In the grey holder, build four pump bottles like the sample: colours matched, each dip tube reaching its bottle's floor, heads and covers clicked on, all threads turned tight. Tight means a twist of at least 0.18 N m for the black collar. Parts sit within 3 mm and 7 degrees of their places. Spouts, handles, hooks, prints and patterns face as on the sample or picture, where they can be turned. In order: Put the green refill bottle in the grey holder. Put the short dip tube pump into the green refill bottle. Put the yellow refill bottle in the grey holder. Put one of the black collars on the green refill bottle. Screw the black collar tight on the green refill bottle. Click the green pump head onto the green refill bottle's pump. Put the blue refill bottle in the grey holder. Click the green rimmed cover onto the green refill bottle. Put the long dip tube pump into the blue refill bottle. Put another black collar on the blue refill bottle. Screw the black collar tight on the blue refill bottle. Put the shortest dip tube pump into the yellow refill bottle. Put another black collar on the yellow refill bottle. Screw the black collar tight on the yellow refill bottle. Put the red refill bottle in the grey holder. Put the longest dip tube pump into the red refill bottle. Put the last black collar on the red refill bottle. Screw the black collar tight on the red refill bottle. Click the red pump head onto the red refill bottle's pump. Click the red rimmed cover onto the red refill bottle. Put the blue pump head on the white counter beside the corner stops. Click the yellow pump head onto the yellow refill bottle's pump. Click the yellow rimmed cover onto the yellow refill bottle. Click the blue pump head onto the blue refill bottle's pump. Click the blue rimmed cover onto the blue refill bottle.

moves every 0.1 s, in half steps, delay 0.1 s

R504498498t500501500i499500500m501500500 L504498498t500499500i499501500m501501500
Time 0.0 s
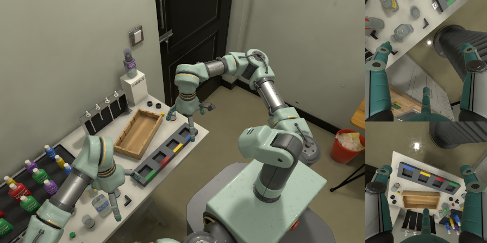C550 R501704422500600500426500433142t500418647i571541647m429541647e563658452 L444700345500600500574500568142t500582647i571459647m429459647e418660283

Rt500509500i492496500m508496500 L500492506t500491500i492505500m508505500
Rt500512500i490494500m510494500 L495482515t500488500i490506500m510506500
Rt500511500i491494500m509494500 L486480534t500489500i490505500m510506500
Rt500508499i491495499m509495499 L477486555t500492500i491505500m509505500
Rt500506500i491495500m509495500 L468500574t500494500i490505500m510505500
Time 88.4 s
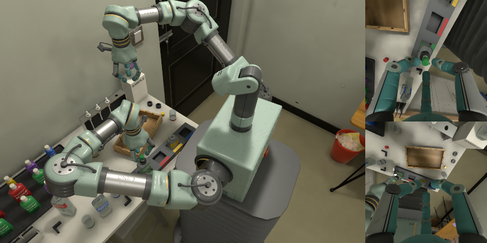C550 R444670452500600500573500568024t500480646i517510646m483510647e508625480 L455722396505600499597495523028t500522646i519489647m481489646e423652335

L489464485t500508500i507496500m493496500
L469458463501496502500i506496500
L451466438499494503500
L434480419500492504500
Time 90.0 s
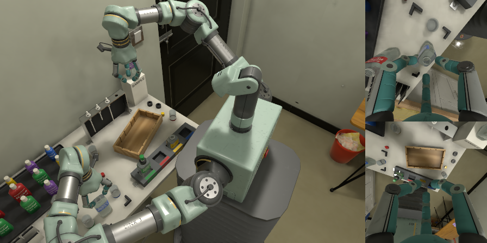C550 R444670451500600500573500568024t500480646i517510646m483510647e508625480 L418725355500600500593500538044t500530646i526485647m474485646e436659287

L503496503500498500500
hold
hold
hold
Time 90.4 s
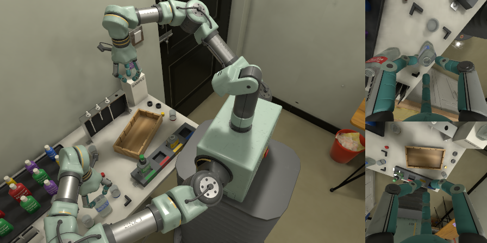C550 R444670452500600500573500568024t500480646i517510646m483510647e508625480 L418725355500600500592500538044t500530646i526485647m474485646e436659287

L504498500
L504500500t500497500i496502500m503502500
L506512498t500496500i495503500
L507526495t500496500m504502500
L507534495t500496501i495503500m504502501e496512502
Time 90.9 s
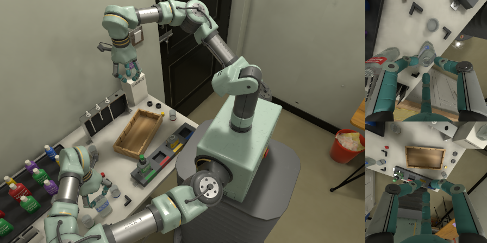C550 R444670452500600500573500568024t500480646i517510646m483510647e508625480 L418725355500600500592500538039t500528646i523486647m476486646e436660287

L506534498t500496501i495503500e495508504
L504522500t500495500i495503500m504502500
Lt500494500i495503500m505503500
Lt500494500i495503500m505503500
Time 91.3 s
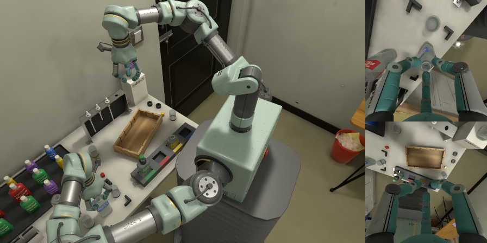C550 R444670451500600500573500568024t500480646i517510646m483510647e508625480 L418732354500600500592500538027t500522647i517490647m480488647e435662286

Lt500495500i495503500m505503500
Lt500494500i495503500m505503500
Lt500499500i500500499m505503500
Lt500496498i495503497m505503497
Lt500491495i489507493m510506494
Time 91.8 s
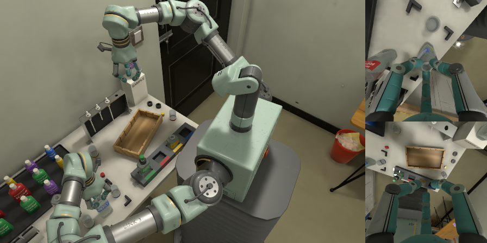C550 R444670452500600500573500568024t500480646i517510646m483510647e508625480 L419732354500600500592500538018t500517648i514492648m485491648e435662286

Lt500486493i482510490m515509491
Lt500490495i487508493m511506494
hold
Lm511506494
Lt500491496
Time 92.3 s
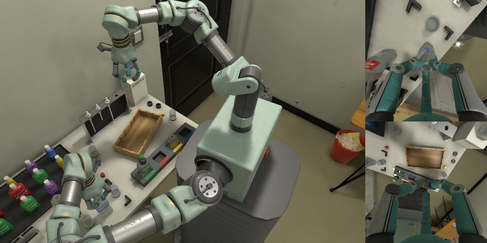C550 R444670452500600500573500568024t500480646i517510646m483510647e508625480 L419732354500600500592500538015t500516646i513492646m486492646e435662286

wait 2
L503476501
L507452501
L524430510
L549422519
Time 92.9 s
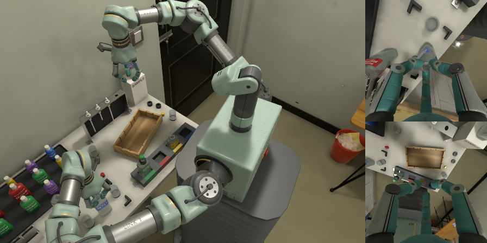C550 R444670452500600500573500568024t500480646i517510646m483510647e508625480 L419729354500600500592500539015t500516647i513492646m486492646e436660286

L580424536499498503500
L606428551
L621440567
L625450576499498498500t500489495i486508493m512507493
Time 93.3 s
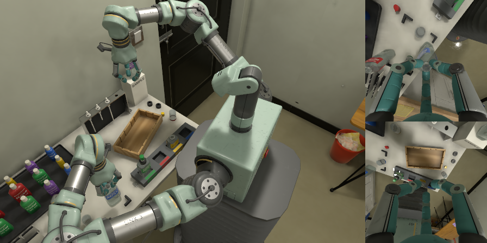C550 R444670451500600500573500568024t500480646i517510646m483510647e508625480 L432715361499600500592501539015t500516647i513493646m486492646e435654289

L624460585t500488494i485509491m514508492e468448611
L622464590501496497500t500487493i483510490m515509491
L619470598
L615474604502496499500t500487494
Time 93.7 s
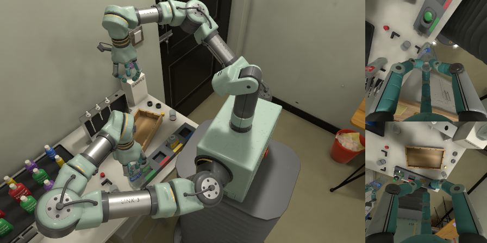C550 R444670452500600500573500568024t500480646i517510646m483510647e508625480 L453708375499600500591501541015t500515646i513493646m486492646e430644307

L611480610
L607484616502496499500
L600490621501496497500
L595494625501496497500
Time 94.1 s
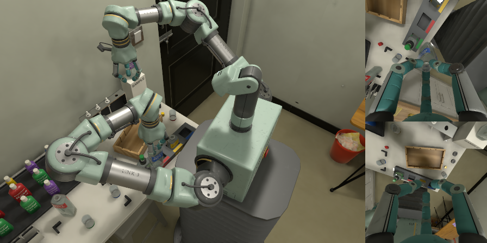C550 R444670452500600500573500568024t500480646i517510646m483510647e508625479 L472704394499600500591501542015t500516646i513493646m486492646e429637337

L588498628501496497500
L582502630e556494650
L575510634502496499500
L566518633
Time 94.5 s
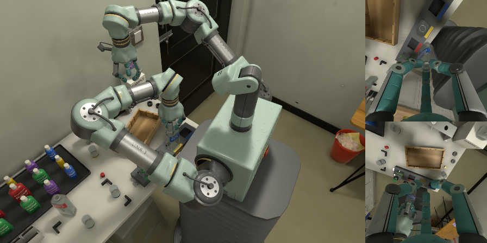C550 R444670452500600500573500568024t500480646i517510646m483510647e508625479 L487705417500600499590500544015t500516646i513493646m486492646e436635367

L555530633
L544540627502498499500
L530554604
L520562574
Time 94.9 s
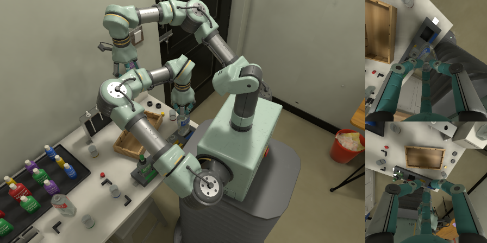C550 R444670452500600500573500568024t500480646i517510646m483510647e508624480 L497710441500600499589500546015t500516646i513493646m486492646e448638389

L509558537
L502546514503500501500
L499526498
L500512496
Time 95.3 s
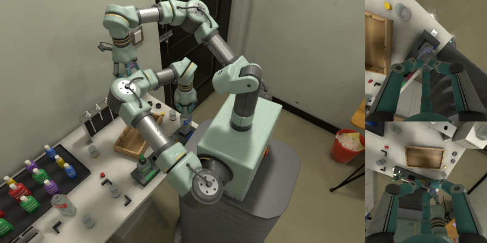C550 R444670452500600500573500568024t500480646i517510646m483510647e508625480 L499720449500600500589500546015t500516646i513493646m486492646e453645398

hold
hold
hold
hold
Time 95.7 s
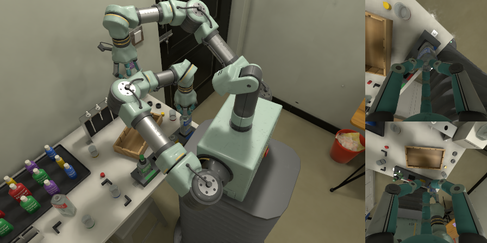C550 R444670452500600500573500568024t500480646i517510646m483510647e508624480 L499721448500600500589500546015t500516646i513493646m486492646e452646399

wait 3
L500496496
L500496494
hold
hold
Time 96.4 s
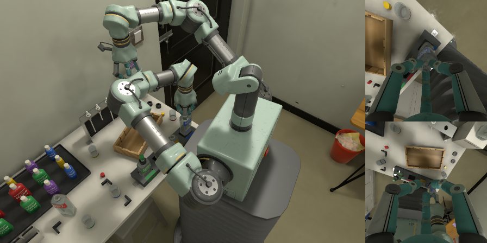C550 R444670452500600500573500568024t500480646i517510646m483510647e508625480 L499721448500600500589500546015t500516646i513493646m486492646e452646399

hold
L497502497500492500500
L495506498501486502500
L495508498
L497510497
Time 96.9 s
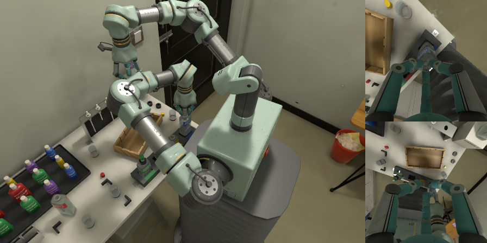C550 R444670452500600500573500568024t500480646i517510646m483510647e508625480 L498722448500600500587500549015t500516646i513493646m486492646e452647398

L498512496
L501518497
L501524497
L503530497
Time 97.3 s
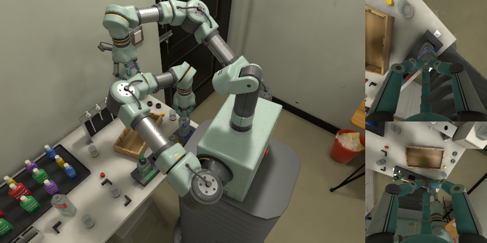C550 R444670452500600500573500568024t500480646i517510646m483510647e508625480 L497724448499600500586501552015t500515646i513493646m486492646e451648399

L500538494
L499542492
L495538489
hold
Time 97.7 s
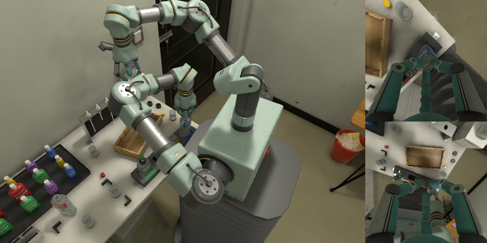C550 R445670452500600500573501568024t500480646i517510646m483510647e508625480 L498726450499600502586499551014t500518647i513496645m488494644e451649399

hold
hold
hold
L493508483
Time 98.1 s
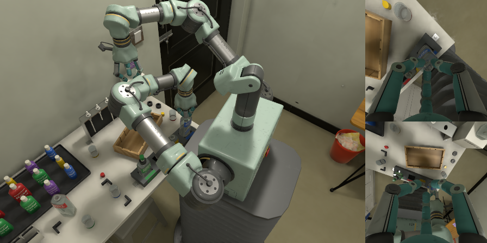C550 R445670452500600500573500568024t500480646i517510646m483510647e508625479 L499727450500600503586499551014t500519647i513497644m488496643e451650399

L494490485
L495488487
L497492493498500501500
hold
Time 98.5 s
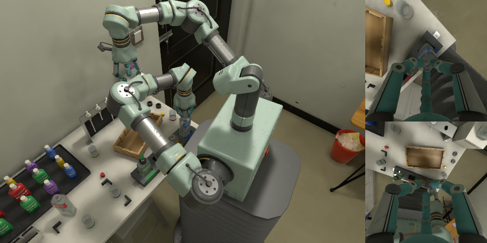C550 R444670452500600500573500568024t500480646i517510646m483510647e508625479 L497725448500600501586500552015t500517647i513495646m487494645e451649398

hold
Lt500487494i483509491m515509492
hold
L500500496
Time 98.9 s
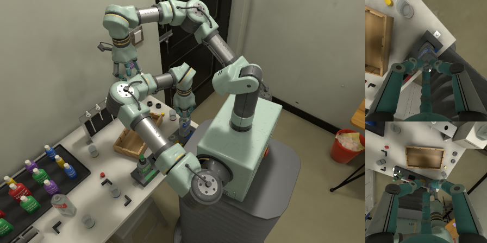C550 R444670452500600500573500568024t500480646i517510646m483510647e508624480 L497725448500600501586500552015t500517647i513494646m487493645e451648398

hold
hold
hold
L502502495502496499500
L502502495504492498500
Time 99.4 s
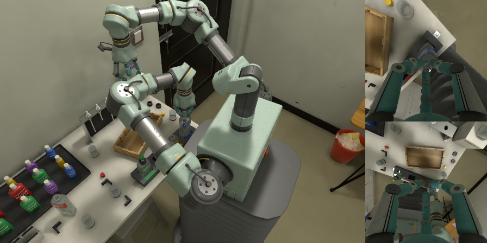C550 R444670452500600500573500568024t500480646i517510646m483510647e508625480 L497725448499600501586500552015t500517647i513494646m487493645e451648399

L502504495
L500506496
L500518496
L500530496
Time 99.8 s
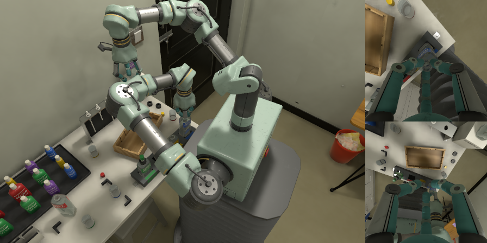C550 R444670452500600500573500568024t500480646i517510646m483510647e508625480 L498725448500600503584499555015t500518647i514495646m488493645e450649398

L500540494t500485493i483507491m514507493
L499542492
hold
hold
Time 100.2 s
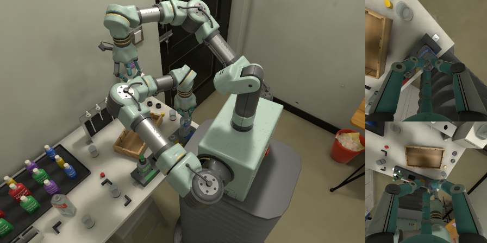C550 R445670452500600500573501568024t500480646i517510646m483510647e508625480 L498727450500600505584497554015t500520648i514498644m489496643e450650398

hold
hold
L493530483
L493528483
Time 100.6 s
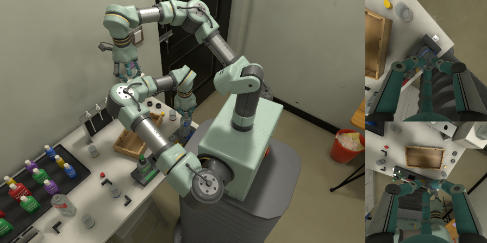C550 R445670452500600500573500568024t500480646i517510646m483510647e508625479 L498727450501600505584496555015t500521648i514500644m489498642e450651398

L493510483
L496494484494500502500
L496492486
L500496489
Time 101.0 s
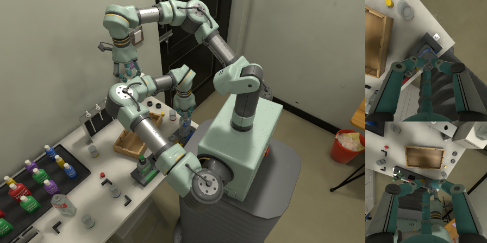C550 R444670452500600500573500568024t500480646i517510646m483510647e508625479 L498726449501600504584497555015t500520648i515498645m489496644e450650398

Li482506491m513507492
hold
hold
hold
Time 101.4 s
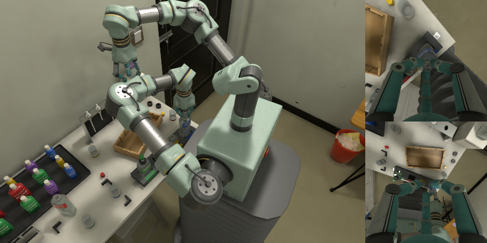C550 R444670452500600500573500568024t500480646i517510646m483510647e508625480 L498725448500600503584498555015t500518647i514496646m489494645e450649398

hold
hold
L500504494502496499500t500486494i483508491m513509492
L499508492506492498500
L499520492
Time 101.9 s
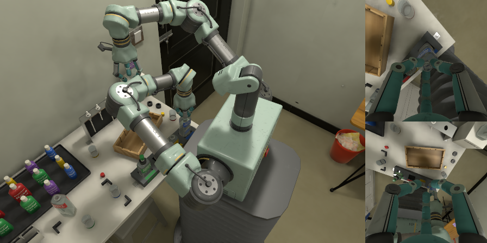C550 R444670452500600500573500568024t500480646i517510646m483510647e508625480 L498725448500600503583498555015t500518647i514496646m489494645e450649398

L500532494
L500540494t500484492i482506491m512506493
L499542492
L495538489
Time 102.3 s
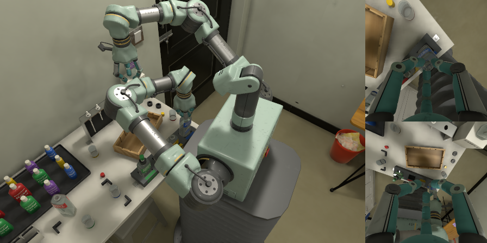C550 R445670452500600500573500568024t500480646i517510646m483510647e508625480 L498727449502600507582495557015t500520648i515498645m489496643e449651397

hold
hold
hold
hold
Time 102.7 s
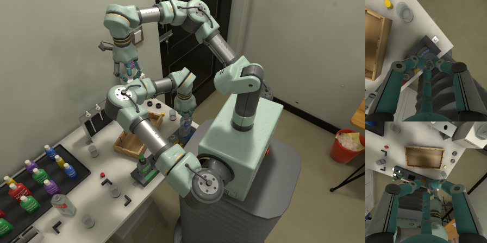C550 R445670452500600499573501568024t500480646i517510646m483510647e508625479 L499728450502600508582494557015t500522648i515500644m490497642e448652397

L493510483
L494496485
L494494485
hold
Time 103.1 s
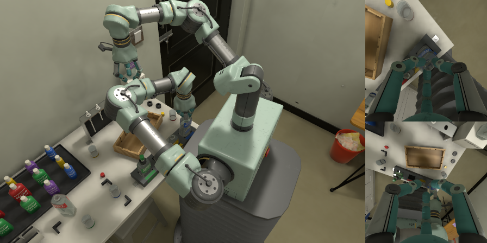C550 R445670452500600500573500568024t500480646i517510646m483510647e508625479 L498727449502600507582494558015t500520647i514498645m489495644e448651397

Lt500486494i483509491m515510491
L506494498
hold
hold
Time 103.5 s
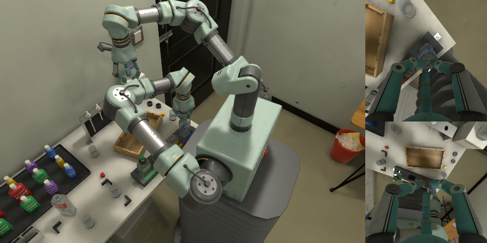C550 R444670452500600500573500569024t500480646i517510646m483510647e508624480 L497727448501600506582496558015t500518647i513495646m488493645e448651397

Lm516509490
hold
hold
hold
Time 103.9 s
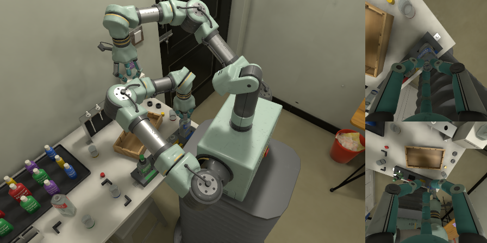C550 R444670452500600500573500568024t500480646i517510646m483510647e508624480 L498727448501600505582496558015t500518647i513495646m488493645e449650397

Li484510489m517509489
hold
L499500498500498500500
L499502498502496499500
L497506499
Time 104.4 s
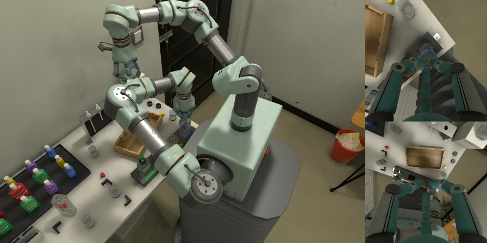C550 R444670452500600500573500568024t500480646i517510646m483510647e508624480 L498727448501600505582496558015t500518647i514495646m488493645e449651397

L499510498t500487495i483510490
L501516497
L501518497
hold
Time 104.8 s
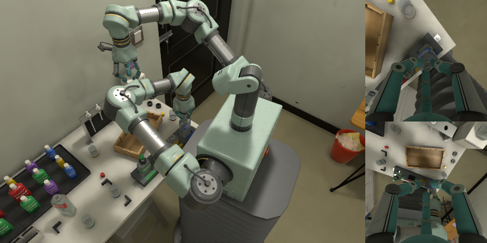C550 R444670452500600500573500568024t500480646i517510646m483510647e508624480 L497729448502600506581495559015t500518647i514496646m489493645e448652397

hold
L500502496
hold
hold
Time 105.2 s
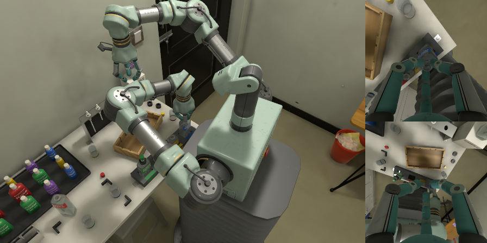C550 R444670452500600500573500568024t500480646i517510646m483510647e508625480 L497730448502600506581495559015t500518647i514495646m489493645e448653397

L501500497t500494497i491506495m509505495
L501494497t500501500i499500500m501500500
L501476497t500502500i501499500m499499500
L500456496t500502500i502498500m498499500
L493444488t500503500i503498500m497498500
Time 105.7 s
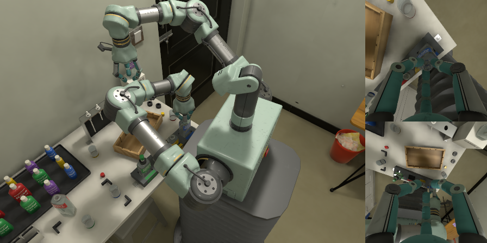C550 R444670452500600500573500568024t500480646i517510646m483510647e508625480 L497730448502600506581495559018t500520648i515495646m488492646e448652397

L480446472500502500500t500507499i507495500m492496500
L457456444500504500500t500514499i513490500m485492501
L434464419498506501500t500516499i516488500m482490501
L414474397498508501500
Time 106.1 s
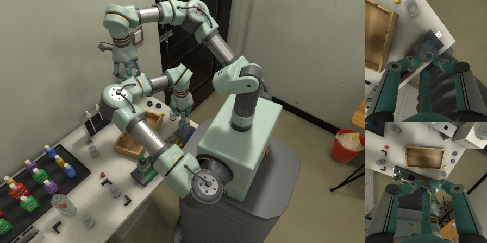C550 R445670452500600500573500568024t500480646i517510646m483510647e508624480 L494721444501600506581495558033t500527647i522490646m480488646e446646392

L403480386498510501500e427492370
L398486380498512501500
L400490379498514501500
L400492379496514502500i500499500
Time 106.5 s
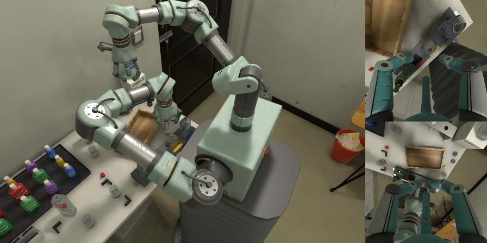C550 R444670452500600500573500568024t500480646i517510646m483510647e508625480 L478717426501600506584496554061t500539647i534481646m467481646e433644370

L401496381496514502500
L401498381496514502500
L401502381496514502500
L402504383497516503500
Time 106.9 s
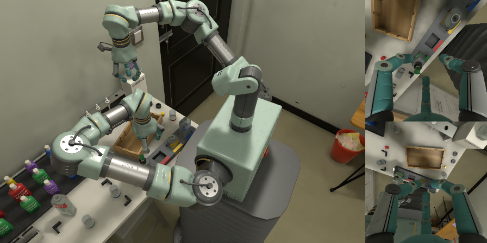C550 R444670452500600500573500568024t500480646i517510646m483510647e508625479 L462717407501600504588497547062t500539647i534481646m467481646e426644342

L400506383497516503500
L402510383496516502500
L400512383496514502500
L402516385496514502500
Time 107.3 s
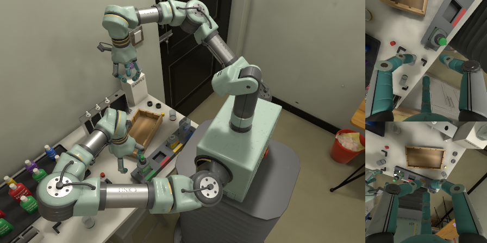C550 R444670452500600500573500568024t500480646i517510646m483510647e508625479 L441718384501600503593498538062t500539647i534481646m467481646e427647314

L403520386497514503500e535526392
L403526386497514503500
L404532388497514503500
L407544391496512502500
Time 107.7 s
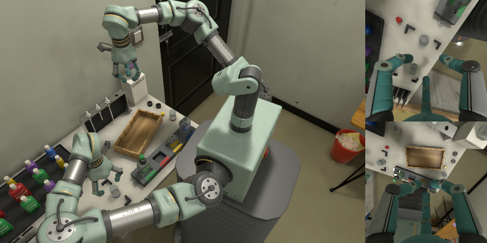C550 R444670451500600500573500568024t500480646i517510646m483510647e508625480 L424722363501600502595499530062t500539647i534481646m467481646e434652293

L414554401498510501500e520554449
L434566424498508501500
L456572447
L480570473499504503500
